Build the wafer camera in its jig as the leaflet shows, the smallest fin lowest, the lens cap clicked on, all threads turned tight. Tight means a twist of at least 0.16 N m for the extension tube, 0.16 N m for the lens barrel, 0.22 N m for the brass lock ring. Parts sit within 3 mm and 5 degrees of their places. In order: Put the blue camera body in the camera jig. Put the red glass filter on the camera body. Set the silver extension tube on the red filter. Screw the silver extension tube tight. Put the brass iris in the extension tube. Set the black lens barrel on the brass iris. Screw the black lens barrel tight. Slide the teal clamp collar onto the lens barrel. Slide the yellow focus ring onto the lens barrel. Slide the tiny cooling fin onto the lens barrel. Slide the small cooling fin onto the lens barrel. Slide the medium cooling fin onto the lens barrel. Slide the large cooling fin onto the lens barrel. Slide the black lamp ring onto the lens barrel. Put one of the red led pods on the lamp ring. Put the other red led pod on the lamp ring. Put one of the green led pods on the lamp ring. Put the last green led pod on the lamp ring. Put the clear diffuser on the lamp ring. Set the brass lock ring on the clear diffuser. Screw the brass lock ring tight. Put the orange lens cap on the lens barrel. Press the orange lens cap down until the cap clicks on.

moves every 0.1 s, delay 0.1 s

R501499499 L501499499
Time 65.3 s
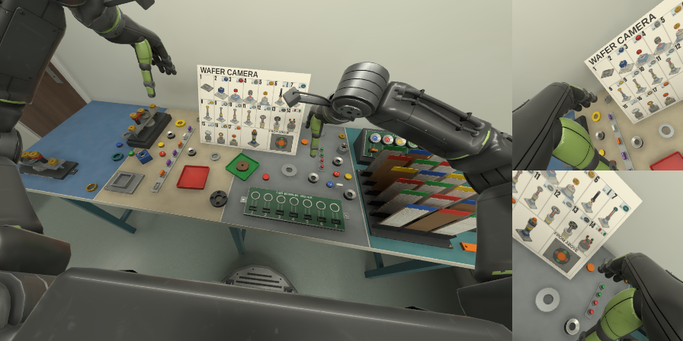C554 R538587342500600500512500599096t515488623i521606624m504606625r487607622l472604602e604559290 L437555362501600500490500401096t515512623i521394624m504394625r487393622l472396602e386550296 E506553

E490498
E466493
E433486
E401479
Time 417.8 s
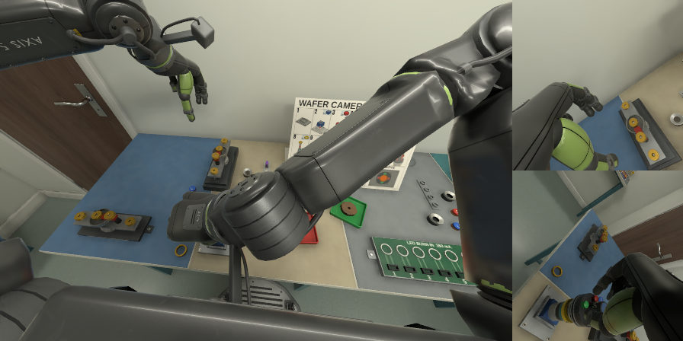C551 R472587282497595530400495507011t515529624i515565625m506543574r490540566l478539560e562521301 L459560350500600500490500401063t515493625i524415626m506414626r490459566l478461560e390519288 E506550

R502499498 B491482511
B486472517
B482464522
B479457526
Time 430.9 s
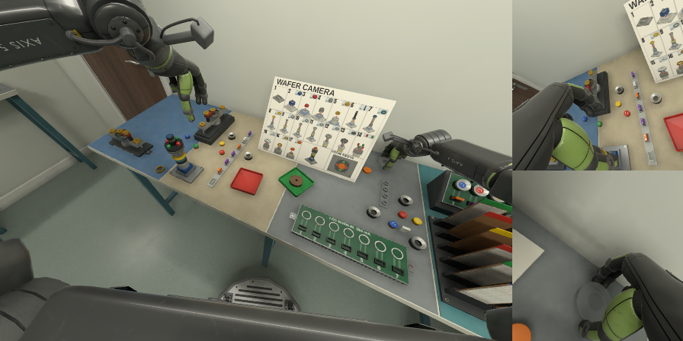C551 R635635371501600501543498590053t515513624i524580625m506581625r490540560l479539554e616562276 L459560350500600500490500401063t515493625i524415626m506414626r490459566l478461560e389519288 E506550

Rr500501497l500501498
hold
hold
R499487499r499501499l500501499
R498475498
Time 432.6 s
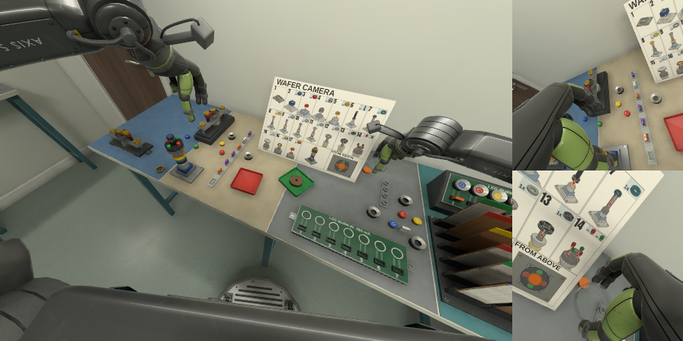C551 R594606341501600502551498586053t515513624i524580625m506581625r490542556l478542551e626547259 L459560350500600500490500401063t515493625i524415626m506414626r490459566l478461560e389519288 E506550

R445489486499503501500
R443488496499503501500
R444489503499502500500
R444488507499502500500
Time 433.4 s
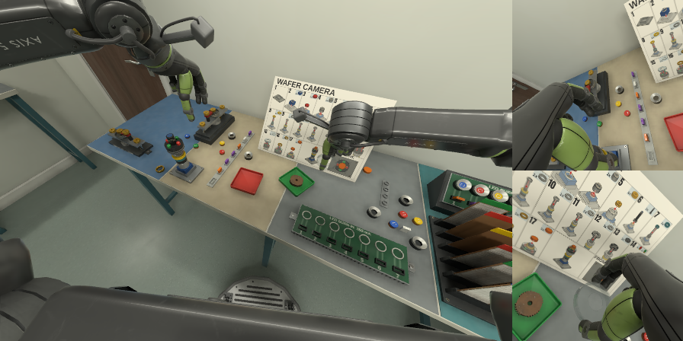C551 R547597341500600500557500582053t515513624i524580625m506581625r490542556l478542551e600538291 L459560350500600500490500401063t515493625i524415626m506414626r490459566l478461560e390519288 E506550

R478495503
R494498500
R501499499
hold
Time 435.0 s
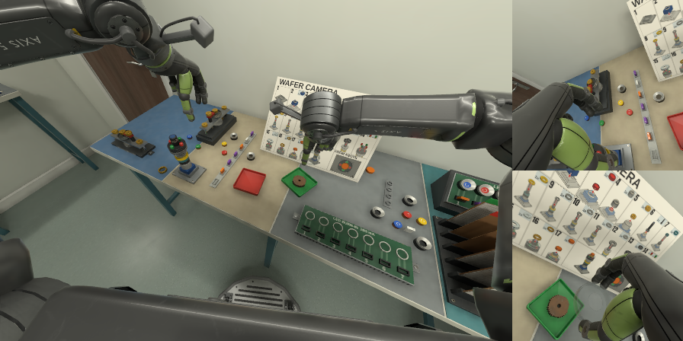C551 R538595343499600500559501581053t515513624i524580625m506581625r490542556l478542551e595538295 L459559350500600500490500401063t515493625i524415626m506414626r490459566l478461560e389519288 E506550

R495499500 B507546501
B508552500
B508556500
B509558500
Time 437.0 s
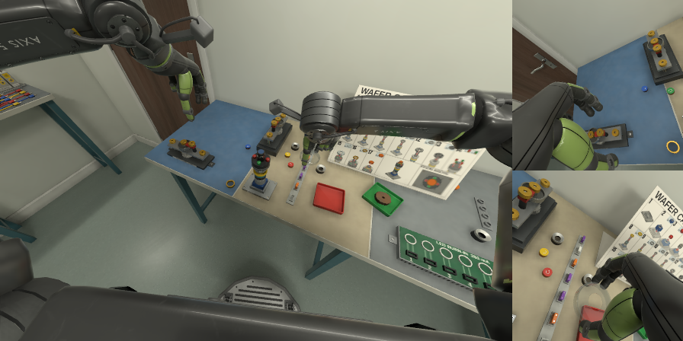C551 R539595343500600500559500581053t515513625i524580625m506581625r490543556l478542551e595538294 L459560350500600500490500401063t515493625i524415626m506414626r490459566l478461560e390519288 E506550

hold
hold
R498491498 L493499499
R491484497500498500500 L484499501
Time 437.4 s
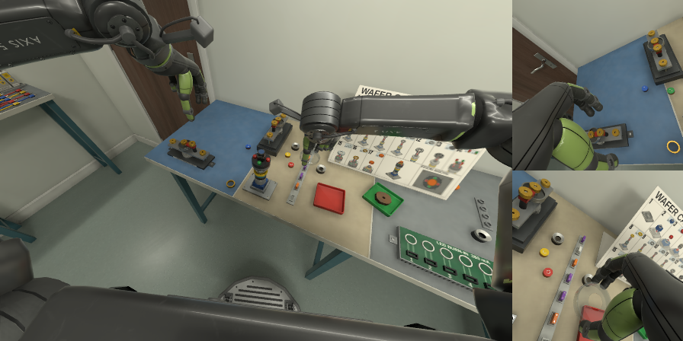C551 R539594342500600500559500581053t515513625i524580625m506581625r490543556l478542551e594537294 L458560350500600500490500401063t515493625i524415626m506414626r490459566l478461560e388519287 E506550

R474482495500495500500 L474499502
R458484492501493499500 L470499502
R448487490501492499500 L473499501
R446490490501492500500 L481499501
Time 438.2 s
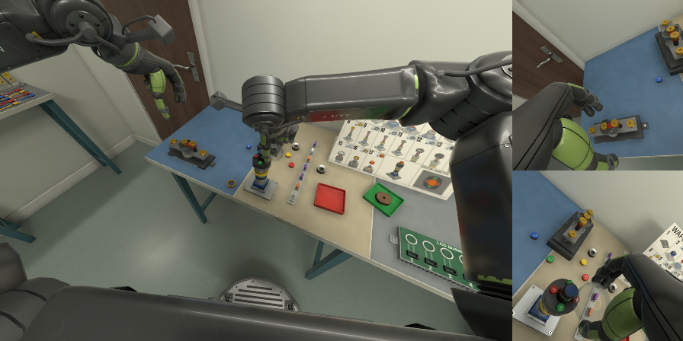C551 R508585338501600501543499590053t515513625i524580625m506581625r490543556l478542551e573531303 L444560352501600500490500401063t515493625i524415626m506414626r490459566l478461560e382525281 E506550

hold
hold
hold
hold
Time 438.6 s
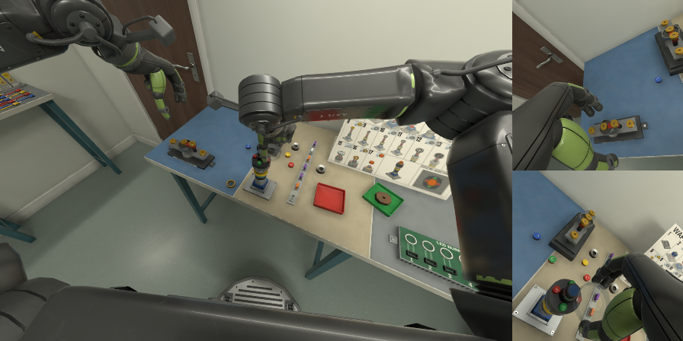C551 R508585338501600501543499590053t515513625i524580625m506581625r490543556l478542551e572531303 L444560352500600500490500401063t515493625i524415626m506414626r490459566l478461560e381525281 E506550

L501498498
L502498498
hold
hold
hold
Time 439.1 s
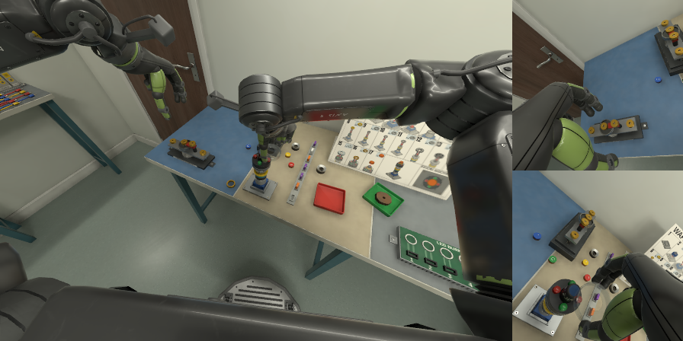C551 R508585338501600501543499590053t515513625i524580625m506581625r490543556l478542551e572531303 L445560352500600500490500401063t515493625i524415626m506414626r490459566l478461560e382525281 E506550

R499501504502500503500
R496504509503500506500t501515498
R495507508503500507500
R494508505503500506500
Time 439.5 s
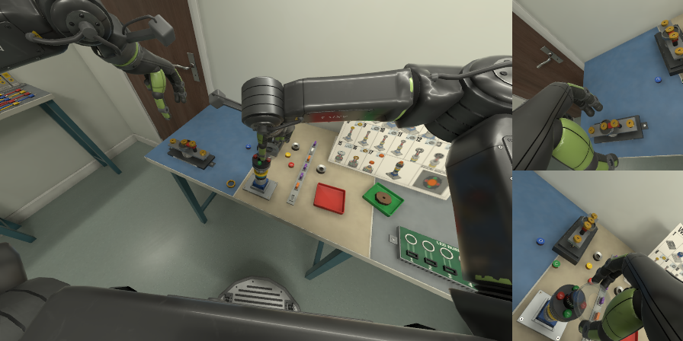C551 R506586341495600504543499590053t515513625i524580625m506581625r490543556l478542551e573532303 L445560352500600500490500401063t515493625i524415626m506414626r490459566l478461560e382525281 E506550

R494508502503500505500
R495507500502500505500
R497506500
R499503500
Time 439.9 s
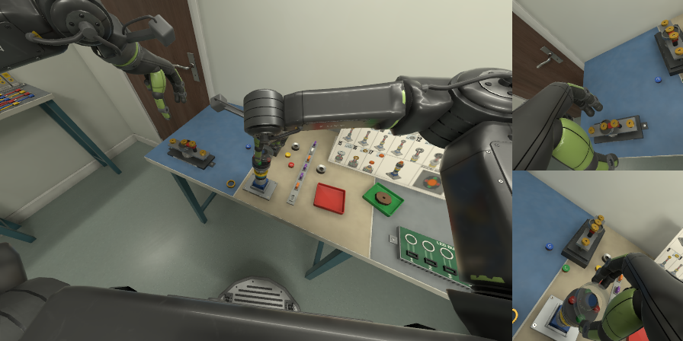C551 R503590342488599507543499590053t515513625i524580625m506581625r490543556l478542551e573536304 L445560352500600500490500401063t515493625i524415626m506414626r490459566l478461560e382525281 E506550

R499501500500500499500
R498501500499500498500
R499502500498500495500
R500503500497500493500
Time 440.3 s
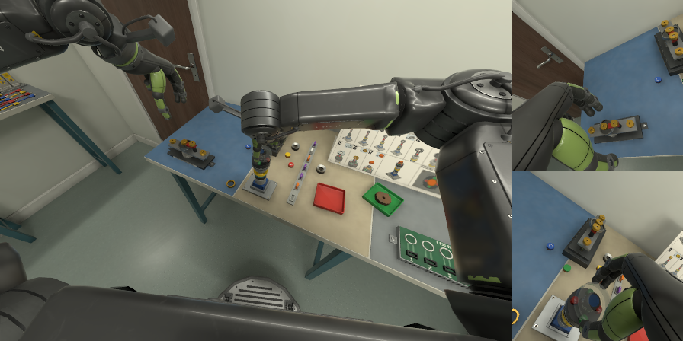C551 R502591343491599506543499590053t515513624i524580625m506581625r490543556l478542551e571536305 L444560352500600500490500401063t515493625i524415626m506414626r490459566l478461560e381525281 E506550

R500503499
hold
hold
R502494499498500497500
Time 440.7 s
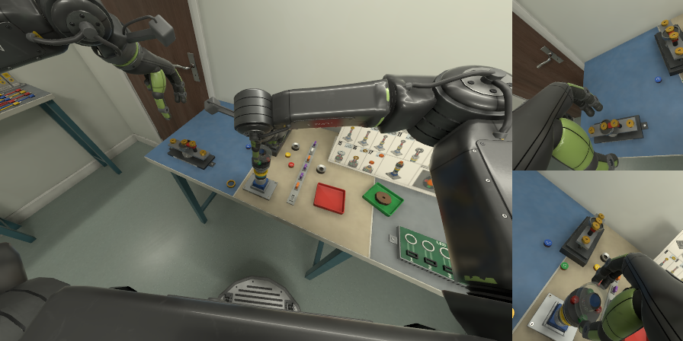C551 R502591343495600504543498590053t515513624i524580625m506581625r490543556l478542551e569536305 L445560352500600500490500401063t515493625i524415626m506414626r490459566l478461560e382525282 E506550

R501486499497500494500
R500485499
R502489497
R514493492
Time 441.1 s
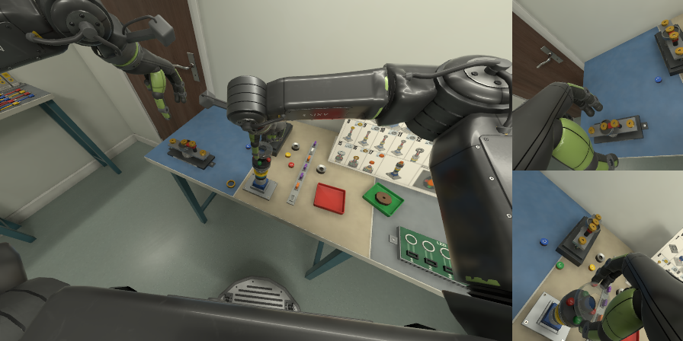C551 R503586342500600501543499590053t515513624i524580625m506581625r490543556l478542551e567532305 L445560352500600500490500401063t515493625i524415626m506414626r490459566l478461560e382525281 E506550

R524496488t502516498
R519498491
R508498496
hold
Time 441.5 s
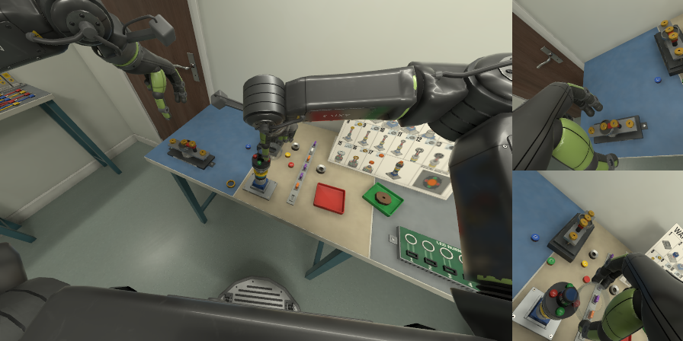C551 R509586339500600502543499590053t516513624i524580625m506581625r490543556l478542551e573532303 L445560352500600500490500401063t515493625i524415626m506414626r490459566l478461560e381525281 E506550

hold
hold
hold
hold
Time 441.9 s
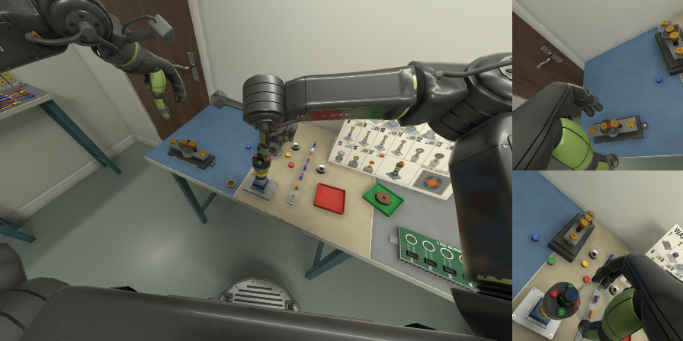C551 R509585339500600501543499590053t516513624i524580625m506581625r490543556l478542551e573531303 L444560352501600500490500401063t515493625i524415626m506414626r490459566l478461560e382525281 E506550

R503499498
hold
R501499499
hold
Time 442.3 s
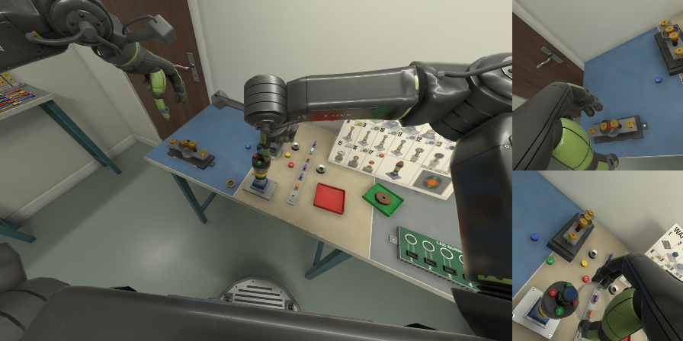C551 R509585339500600501543499590053t516513624i524580625m506581625r490543556l478542551e574531303 L444560352500600500490500401063t515493625i524415626m506414626r490459566l478461560e382525281 E506550

hold
R495500501501500502500
R491502504502500505500
R490505504503500507500
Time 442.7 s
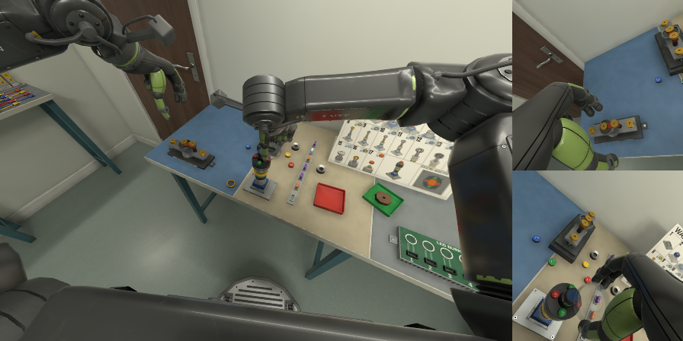C551 R507586341497600503544499590053t516513624i524580625m506581625r490543556l478542551e573532303 L444560352500600500490500401063t515493625i524415626m506414626r490459566l478461560e382525281 E506550

R492507503503500507500
R494508502503500506500t500515498i500493500
R496508501503500504500
R498506500
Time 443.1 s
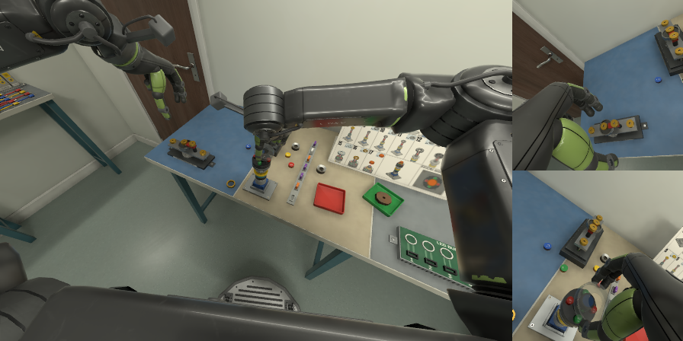C551 R503590342489599507544499590053t516513624i524580626m506581625r490543556l478542551e573536304 L445560352500600500490500401063t515493625i524415626m506414626r490459566l478461560e382525281 E506550

R498503500
R498501500
R499501500499500499500
R500502500498500495500
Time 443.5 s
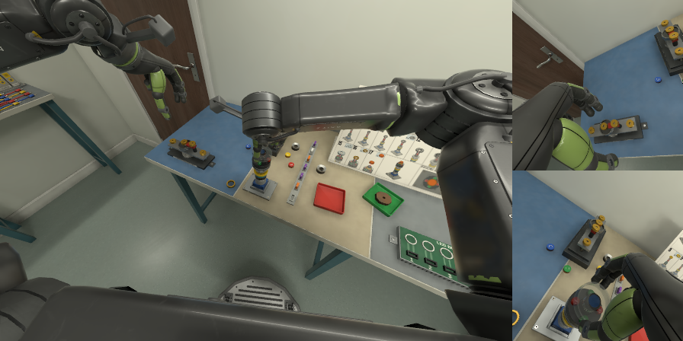C551 R502591343489599507544499590053t515513624i524580626m506581626r490543556l478542551e572536305 L445560352500600500490500401063t515493625i524415626m506414626r490459566l478461560e382525281 E506550

R500502499497500493500
R501502499497500495500
hold
R502501499
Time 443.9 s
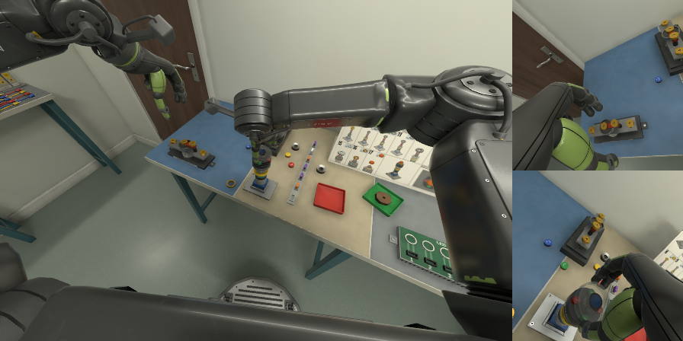C551 R502591343496600504543499590053t515513624i524580626m506581626r490543556l478542551e569536305 L445560352500600500490500401063t515493625i524415626m506414626r490459566l478461560e382525282 E506550

hold
R502500499
R501493499499500497500
R501486499498500495500
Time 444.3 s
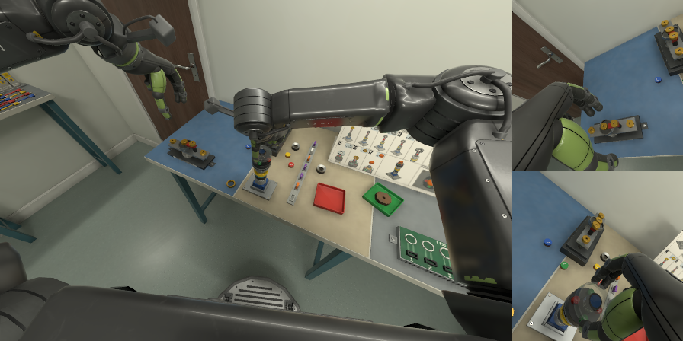C551 R502590343497600503543499590053t515513624i524580626m506581626r490543556l478542551e568535305 L445560352500600500490500401063t515493625i524415626m506414626r490459566l478461560e382525282 E506550

R501484499
R503488497
R514493492500500499500
R523497488
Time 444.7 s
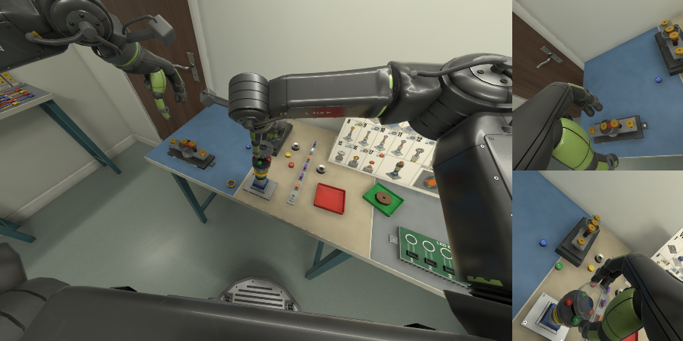C551 R504586342500600502543499590053t515513624i524580626m506581626r490543556l478542551e567532305 L445560352500600500490500401063t515493625i524415626m506414626r490459566l478461560e382525281 E506550

R519498491
hold
hold
hold
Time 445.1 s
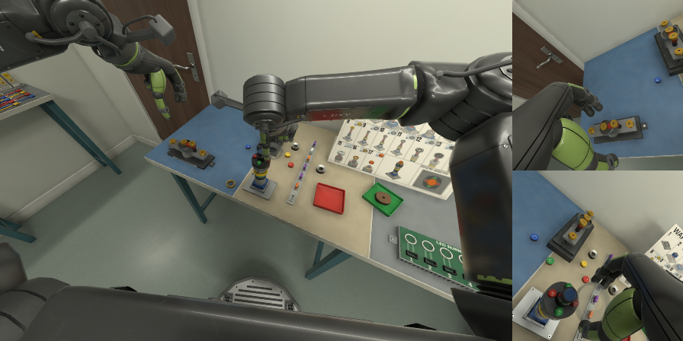C551 R509585340501600501543498590053t515513624i524580626m506581626r490543556l478542551e573531303 L444560352500600500490500401063t515493625i524415626m506414626r490459566l478461560e381525281 E506550

hold
hold
R498500501501500503500
R493501503503500506500
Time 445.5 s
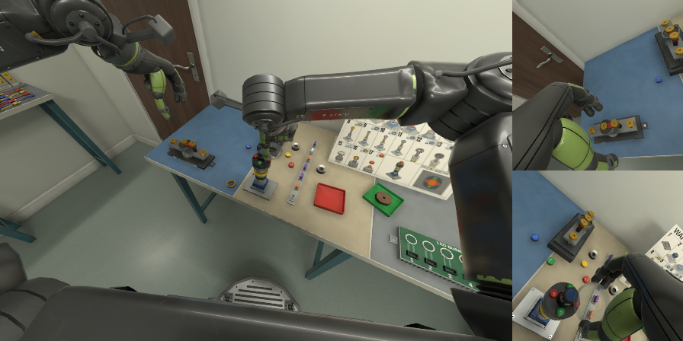C551 R509585340500600501543498590053t515513624i524580626m506581626r490543556l478542551e573531303 L445560352500600500490500401063t515493625i524415626m506414626r490459566l478461560e382525281 E506550

R491505504503500507500
R492508503503500506500
R494509502503500506500
R496507500502500505500
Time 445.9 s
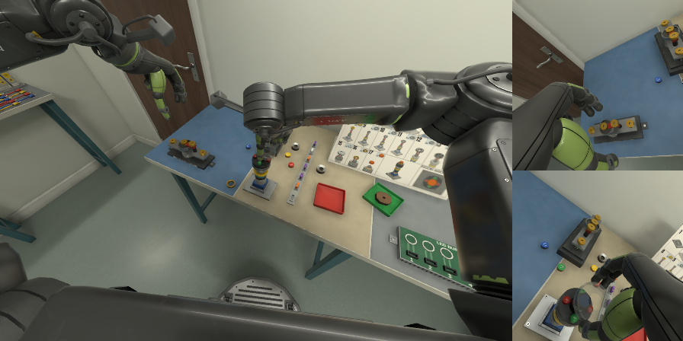C551 R504589342490599506543499590053t515513624i524580626m506581626r490543556l478542551e574535304 L445560352500600500490500401063t515493625i524415626m506414626r490459566l478461560e382525281 E506550

R498505500
R499503500
R498502500500500499500
R498501500500500498500
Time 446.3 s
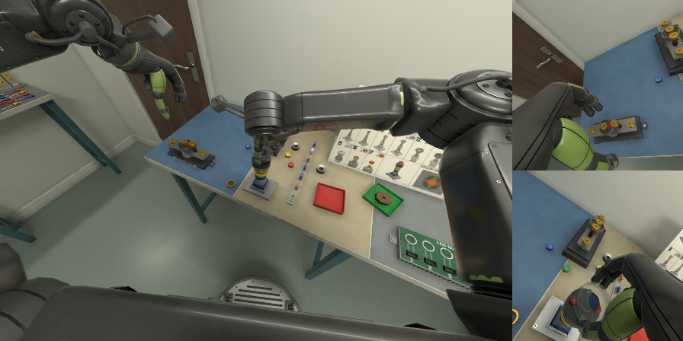C551 R503591343488599507544499590053t515513624i524580626m506581626r490543556l478542551e573536304 L444560352500600500490500401063t515493625i524415626m506414626r490459566l478461560e382525281 E506550

R499502500498500495500
R500503500497500493500
hold
hold
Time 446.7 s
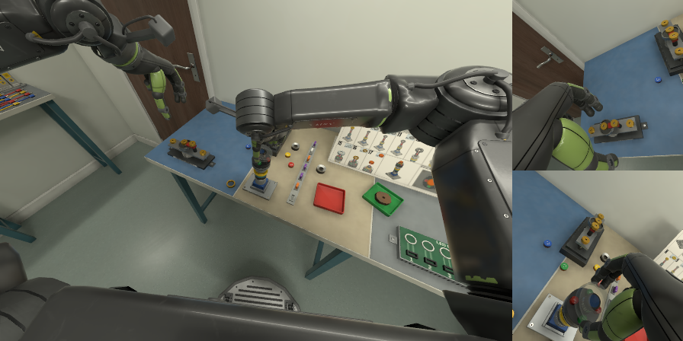C551 R502591343495600504543498590053t514513624i524580626m506581626r490543556l478542551e570536305 L444560352500600500490500401063t515493625i524415626m506414626r490459566l478461560e382525282 E506550

Rt503516498i498493499
hold
R501501499499500499500
R501494499498500497500
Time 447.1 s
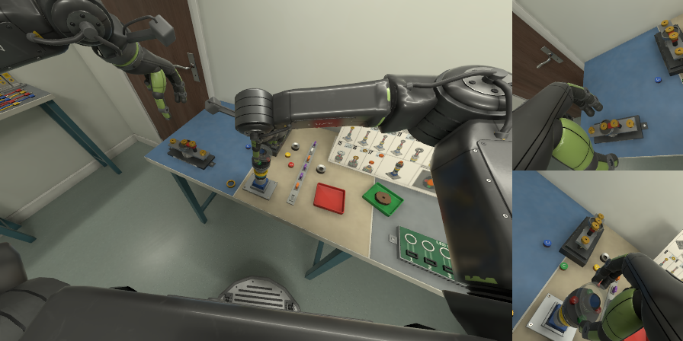C551 R503591343495600504543499590053t515513624i523580625m506581626r490543556l478542551e569535305 L445560352500600500490500401063t515493625i524415626m506414626r490459566l478461560e382525282 E506550

R501487499498500495500
R500485499499500496500
R502488497
R514493492
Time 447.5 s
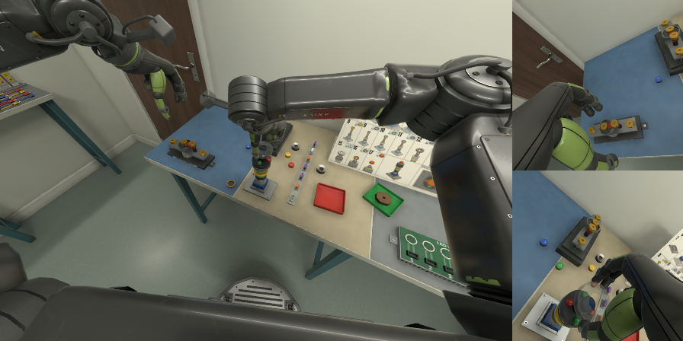C551 R503587343500600501543498590053t516513624i523580625m506581626r490543556l478542551e567533305 L445560352500600500490500401063t515493625i524415626m506414626r490459566l478461560e382525281 E506550

R524496488
R519498491t500516498
hold
R501499499
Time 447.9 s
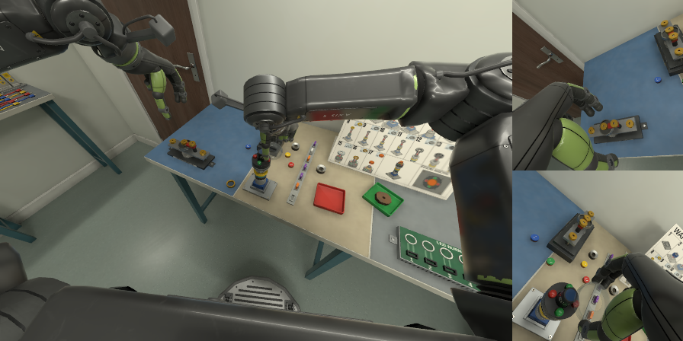C551 R509585340500600502543498590053t516513624i523580625m506581626r490543556l478542551e573531303 L445560352500600500490500401063t515493625i524415626m506414626r490459566l478461560e381525281 E506550

hold
R499499499
R495500500501500503500
R490501502502500505500
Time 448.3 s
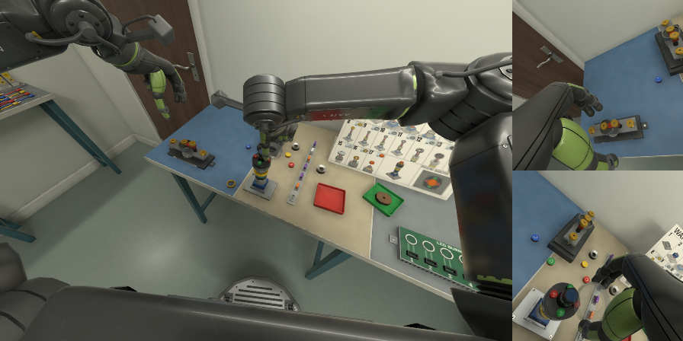C551 R508586340499600502543499590053t516513624i523580625m506581626r490543556l478542551e573532303 L444560352500600500490500401063t515493625i524415626m506414626r490459566l478461560e382525281 E506550

R489504503503500506500
R491508503503500506500
R494509502503500506500
R497507501502500505500t499515498i500493499
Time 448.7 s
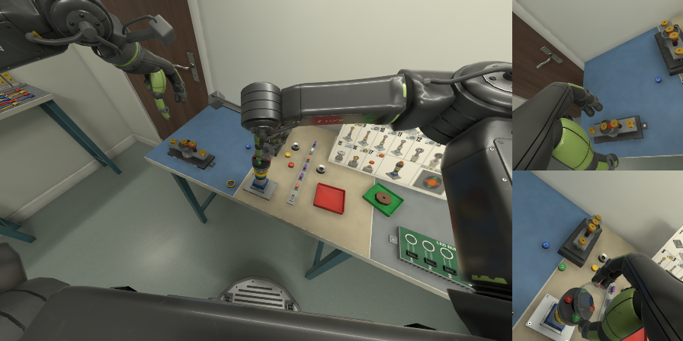C551 R504588342491599506543499590053t516513624i523580625m506581626r490543556l478542551e572534304 L445560352500600500490500401063t515493625i524415626m506414626r490459566l478461560e382525281 E506550

R498505500501500503500
R498503500
R498502500500500499500
R498501500499500498500
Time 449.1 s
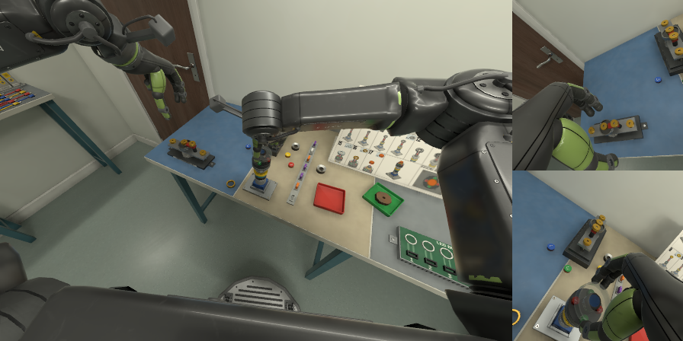C551 R502591343488599507544499590053t514513624i524580625m506581626r490543556l478542551e572536305 L444560352500600500490500401063t515493625i524415626m506414626r490459566l478461560e382525281 E506550

R499501499498500496500
R500502499497500494500
R501501499498500495500
hold
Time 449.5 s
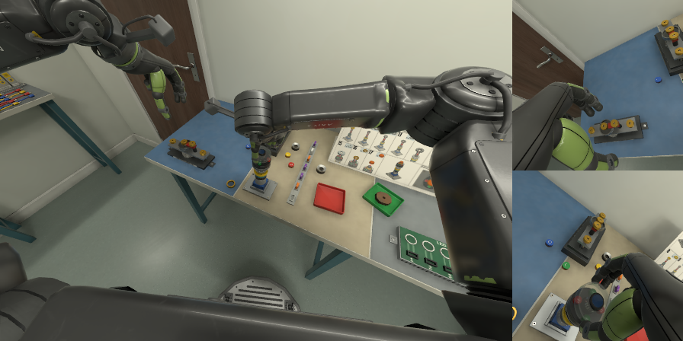C551 R502592343495600503544499590053t514513624i524580625m506581626r490543556l478542551e568536305 L444560352500600500490500401063t515493625i524415626m506414626r490459566l478461560e382525281 E506550

Rt502515498i499493500
hold
hold
R501504499499499497500
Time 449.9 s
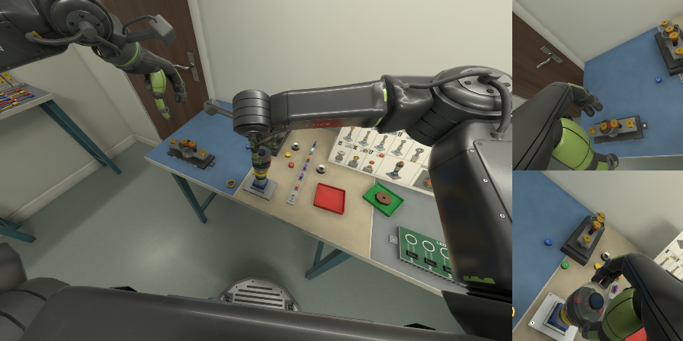C551 R502592343496600503544499590053t516513624i524580626m506581626r490543556l478542551e568536305 L445560352500600500490500401063t515493625i524415626m506414626r490459566l478461560e382525281 E506550

R501508499498499495500
R500508499
R501506499
R501504498500501500500
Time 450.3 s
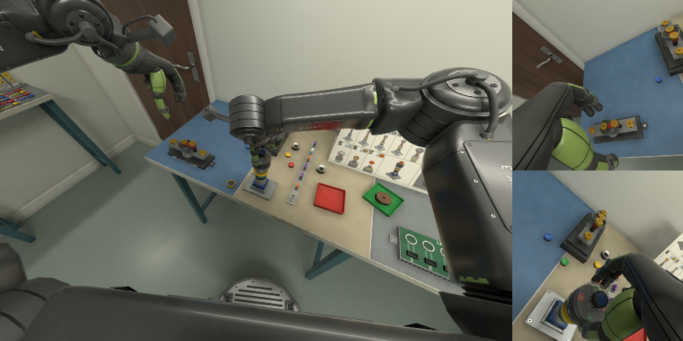C551 R502595343500600501543499590053t516513624i524580626m506581626r490543556l478542551e566536306 L445560352500600500490500401063t515493625i524415626m506414626r490459566l478461560e382525281 E506550

R502503498
R501501499500500500500
hold
hold
hold
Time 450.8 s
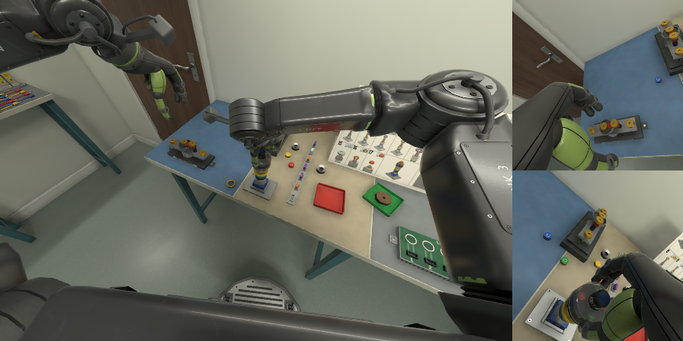C551 R502596343500600501543499590054t516512624i524581626m506581626r490543556l478542551e566537306 L445560352500600500490500401063t515493625i524415626m506414626r490459566l478461560e382525281 E506550

Rt500508500i499496500m500496500
R501499498t500501500i500501500m500499500
Rt500498500i500502500m500502500
Rt500496500i500504500m500504500
Rt500491500i500509500m500509500r500499502l500499501
Rt499492500r500498506l501497503
R502495499t499496500i500505500m500504500r500499504l501498505
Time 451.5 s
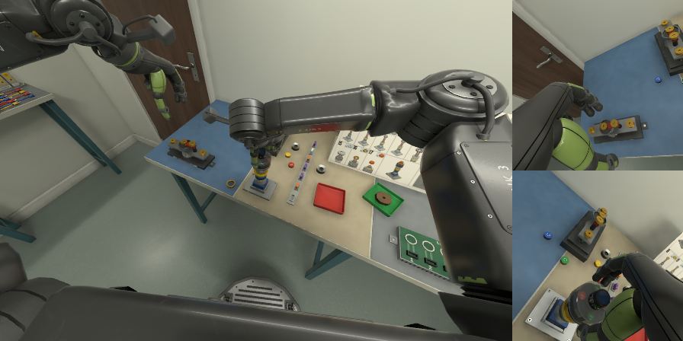C551 R502596343500600501543499590070t516504624i524589626m506590626r490541558l478540552e566537306 L445560352500600500490500401063t515493625i524415626m506414626r490459566l478461560e382525281 E506550

R503491498i500501500r500499503
R508486495r500499505l500500502
R514484493l500500502
R520482491r500500504
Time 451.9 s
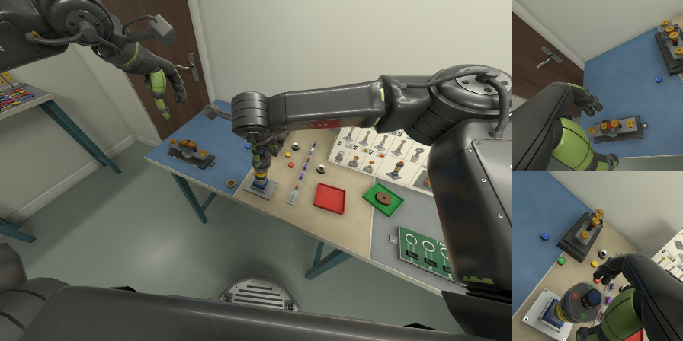C551 R505591341500600501543499590072t515504624i524590626m506590626r490540564l479539556e569534305 L445560352500600500490500401063t515493625i524415626m506414626r490459566l478461560e382525281 E506550

R523483489l500500502
R516489492
Rl500500502
R500499499
